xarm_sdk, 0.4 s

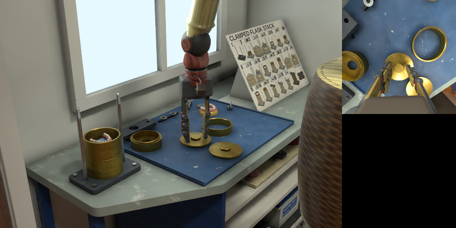R 567 7 41, 1 0 -100, -56 -83 0, 44. Base. Camera -200 819 568, 68 -63 -38, -69 -73 -3
arm.set_servo_cartesian([567.1, 7.0, 41.4, -179.9, -0.3, -33.8])
arm.set_gripper_position(286)
base.move(0.0, 0.0, 0.0)

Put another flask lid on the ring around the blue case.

arm.set_servo_cartesian([567.9, 7.4, 41.8, -179.5, -0.4, -33.8])
arm.set_gripper_position(15)
base.move(0.1, 0.0, 0.0)
